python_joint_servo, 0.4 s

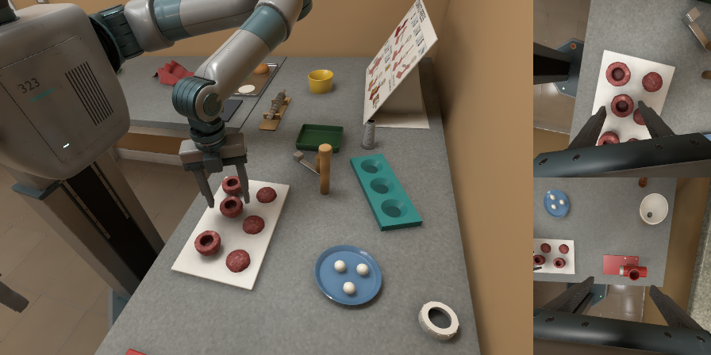R joints -14 128 22 114 -54 79 -147, 462 -408 1182, 0 0 -100, 0 -100 0, 128. L joints 98 20 -106 126 -92 75 42, 430 33 923, 0 0 -100, 89 45 0, 73. Torso joints 709. Base. Camera 760 -346 1420, -37 64 -67, 91 40 -12
right.servo_j([-0.237, 2.239, 0.390, 1.997, -0.942, 1.386, -2.562])
right.gripper.move(0.128)
left.servo_j([1.708, 0.349, -1.852, 2.201, -1.608, 1.306, 0.741])
left.gripper.move(0.073)
torso.move(0.709)
base.move(0.000, 0.000, 0.000)

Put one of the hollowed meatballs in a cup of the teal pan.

left.servo_j([1.672, 0.344, -1.877, 2.193, -1.658, 1.295, 0.748])
